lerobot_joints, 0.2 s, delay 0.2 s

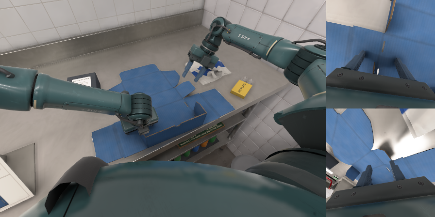R joints 66 55 -69 65 -76 83 -150, 525 -354 81, 0 45 -89, -41 -81 -41, 50. L joints 94 -6 -122 93 -110 62 -71, 412 -75 17, 34 0 -94, 1 -100 0, 85. Torso joints 487. Base. Head -24 51. Camera 96 -30 509, 57 -26 -78, -41 -91 0
{"right_j1.pos": 66.4, "right_j2.pos": 55.1, "right_j3.pos": -68.8, "right_j4.pos": 65.4, "right_j5.pos": -75.6, "right_j6.pos": 82.8, "right_j7.pos": -150.1, "right_grip.pos": 46, "left_j1.pos": 93.8, "left_j2.pos": -6.2, "left_j3.pos": -121.8, "left_j4.pos": 93.2, "left_j5.pos": -109.8, "left_j6.pos": 62.5, "left_j7.pos": -70.8, "left_grip.pos": 77, "t1.pos": 487.1, "forward.pos": 0.0, "left.pos": 0.0, "turn_left.pos": 0.0, "pan.pos": -24.2, "tilt.pos": 51.2}

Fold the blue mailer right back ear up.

{"right_j1.pos": 65.3, "right_j2.pos": 54.4, "right_j3.pos": -68.7, "right_j4.pos": 62.5, "right_j5.pos": -75.3, "right_j6.pos": 82.3, "right_j7.pos": -152.9, "right_grip.pos": 46, "left_j1.pos": 92.7, "left_j2.pos": -7.0, "left_j3.pos": -122.9, "left_j4.pos": 91.7, "left_j5.pos": -110.7, "left_j6.pos": 62.0, "left_j7.pos": -70.8, "left_grip.pos": 77, "t1.pos": 486.2, "forward.pos": -0.1, "left.pos": 0.0, "turn_left.pos": 0.0, "pan.pos": -24.2, "tilt.pos": 51.2}
